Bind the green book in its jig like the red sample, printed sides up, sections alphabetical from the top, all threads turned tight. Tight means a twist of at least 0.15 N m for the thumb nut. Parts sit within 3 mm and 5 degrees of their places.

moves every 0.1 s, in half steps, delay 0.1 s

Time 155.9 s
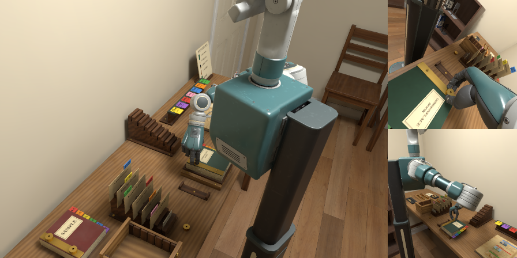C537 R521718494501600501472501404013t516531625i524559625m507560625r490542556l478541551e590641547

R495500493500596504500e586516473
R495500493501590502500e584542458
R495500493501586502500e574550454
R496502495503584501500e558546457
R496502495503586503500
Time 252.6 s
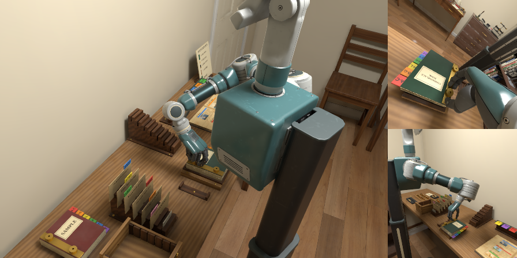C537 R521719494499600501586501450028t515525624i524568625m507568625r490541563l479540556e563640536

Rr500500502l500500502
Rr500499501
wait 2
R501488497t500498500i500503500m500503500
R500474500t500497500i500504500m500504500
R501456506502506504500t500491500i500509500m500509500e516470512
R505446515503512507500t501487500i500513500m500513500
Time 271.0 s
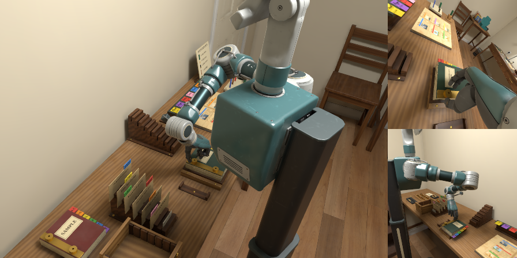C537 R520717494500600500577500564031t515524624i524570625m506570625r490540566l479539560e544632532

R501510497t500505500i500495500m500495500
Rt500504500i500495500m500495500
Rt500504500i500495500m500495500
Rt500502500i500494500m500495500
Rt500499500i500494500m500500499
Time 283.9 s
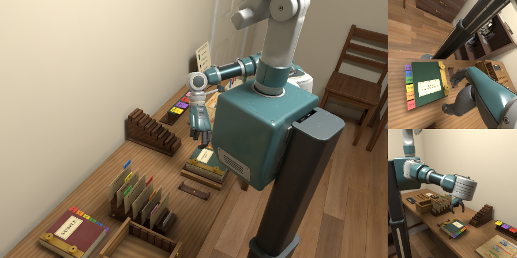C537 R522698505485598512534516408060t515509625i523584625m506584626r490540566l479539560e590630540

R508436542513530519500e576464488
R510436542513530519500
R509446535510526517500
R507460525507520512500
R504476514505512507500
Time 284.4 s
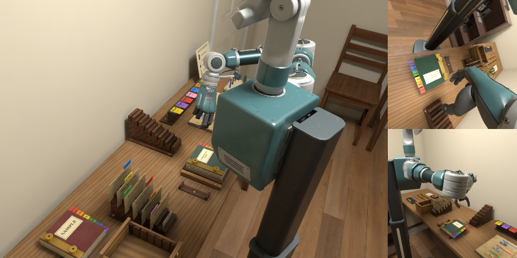C537 R524684515475594525510528404060t515509625i523584625m506584626r490540566l479539560e608621537

hold
hold
R498500496
hold
hold
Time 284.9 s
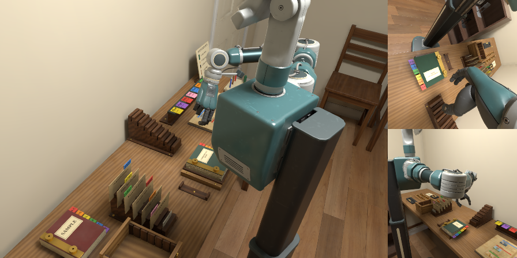C537 R524681517474592528504530405060t515509625i523584625m506584626r490540566l479539560e611620536

hold
hold
hold
hold
hold
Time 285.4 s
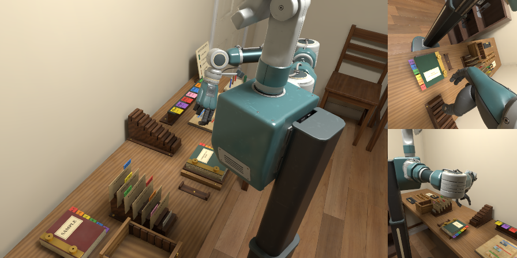C537 R524681517474592528504530405060t515509625i523584625m506584626r490540566l479539560e611620536

hold
hold
hold
hold
hold
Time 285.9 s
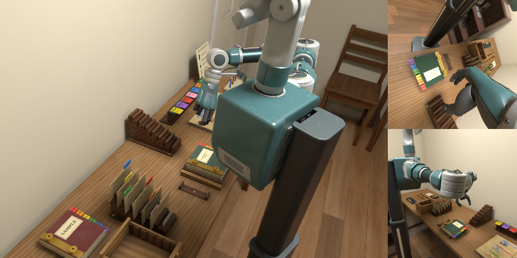C537 R524681517474592528504530405060t515509625i523584625m506584626r490540566l479539560e611620536

done
